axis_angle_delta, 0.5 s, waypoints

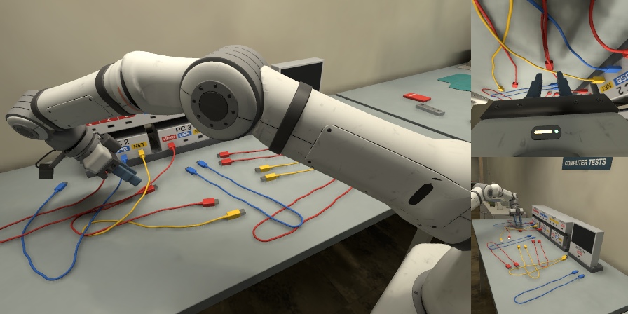R 686 245 60, -7 -53 -85, 99 -13 0, 29. Camera 141 381 412, 65 -55 -53, -67 -74 -5

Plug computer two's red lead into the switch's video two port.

position: -0.1 -1.8 -3.7; rotation: 0.03 0.00 1.00 1.2
